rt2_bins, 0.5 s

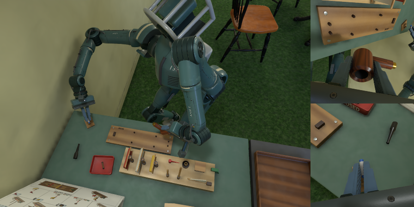R 550 -160 64, 33 58 -75, 94 -13 32, 7. L 302 212 155, 14 -67 -73, 40 -63 66, 40. Base. Camera 544 471 962, -31 -43 -85, -76 65 -5

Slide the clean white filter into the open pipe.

0 97 209 187 85 156 165 244 128 128 128 128 128 128 185 128 128 128
